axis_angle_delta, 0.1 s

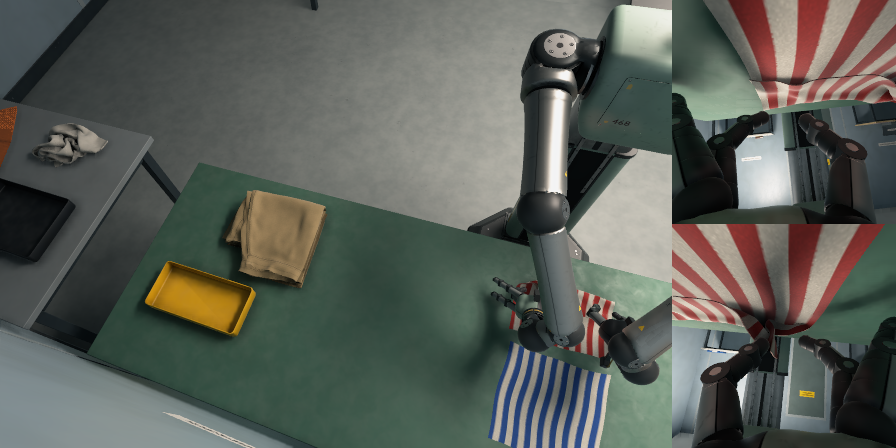R 417 -86 46, -74 7 -67, 5 -99 -16, 34, tips 0 -27 145, 23 102 130, 0 25 147, -23 102 129. L 415 105 45, -75 -6 -66, -6 -98 16, 34, tips 0 27 145, 23 -102 129, 0 -25 147, -23 -102 129. Base. Camera 951 -360 1280, -41 -24 -88, -34 94 -10

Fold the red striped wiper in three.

right position: 1.7 -0.2 0.5; rotation: 0.00 -1.00 0.01 2.5; thumb: 0.0 -0.1 0.0; index: 0.0 0.0 0.0; middle: 0.0 0.0 0.0; ring: 0.0 -0.1 0.1
left position: 1.7 0.1 0.5; rotation: 0.00 -1.00 -0.01 2.5; thumb: 0.0 0.0 0.0; index: 0.0 -0.1 0.0; middle: 0.0 0.0 0.0
base: 0.0 0.0 0.0
